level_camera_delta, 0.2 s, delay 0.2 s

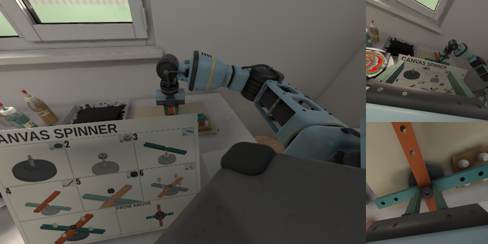R -50 350 422, 0 100 0, 100 0 7, 31. L -292 81 42, 13 39 91, 98 -21 -5, 110. Base. Head -43 43. Camera 432, 0 68 74, 100 0 0

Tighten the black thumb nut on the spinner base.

R500500500500604500490 B500500500
